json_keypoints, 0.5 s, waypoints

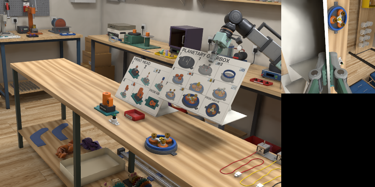R 633 40 393, 37 35 -86, 62 60 51, 2. Base. Camera 845 1560 707, 8 -94 -32, -99 -10 5
{"arm": {"points": [589.5, -1.9, 496.8, 626.4, 33.8, 387.7, 640.2, 47.2, 399.1]}, "base": [0.0, 0.0, 0.000]}

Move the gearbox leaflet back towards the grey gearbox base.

{"arm": {"points": [550.1, -39.5, 383.5, 587.7, -3.5, 274.8, 600.3, 8.8, 285.2]}, "base": [0.1, -0.1, 0.000]}
